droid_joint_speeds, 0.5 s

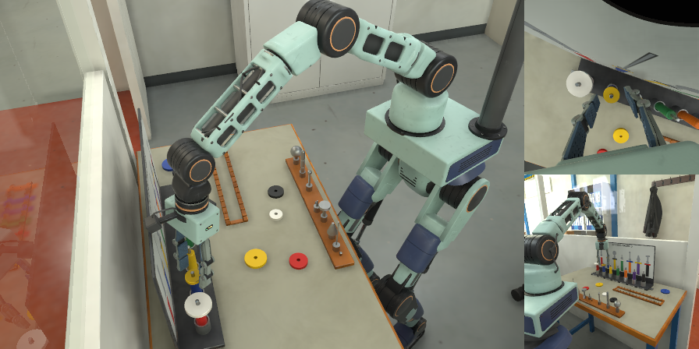R joints 2 53 5 69 -3 50 -11, 695 18 123, 15 2 -99, 25 -97 1, 57. Torso joints 335. Base. Camera 891 630 946, -39 -63 -67, -83 56 -4

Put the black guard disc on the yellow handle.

[0.11, -0.34, 0.02, 0.50, 0.01, -0.16, -0.10, 0.58, 0.000, 0.000, 0.000, 0.000]
